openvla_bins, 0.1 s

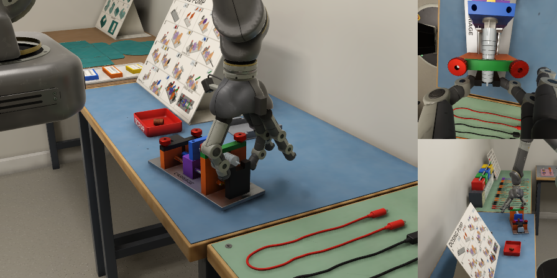R 57 48 969, 1 91 41, 80 -25 54, 46, tips 0 -36 176, 30 108 171, 0 34 178, -30 108 170. Camera 494, -2 -92 -38

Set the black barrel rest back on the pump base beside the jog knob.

128 128 128 128 128 128 66 128 124 129 128 128 128 128 134 130 128 128 128
